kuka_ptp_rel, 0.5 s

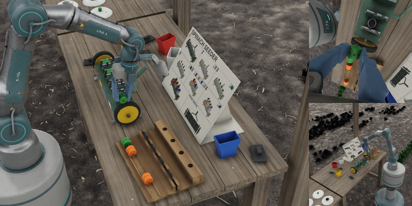R joints 17 16 109 0 65 93, 447 -128 148, -17 6 -98, 92 -34 -18, 30. Torso joints 115. Base. Camera -283 -1196 1196, 48 59 -64, 75 -66 -5

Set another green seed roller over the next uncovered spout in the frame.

PTP_REL {A1 -11.77, A2 7.25, A3 -10.64, A4 4.51, A5 8.17, A6 11.43}
GRIP(25.6)
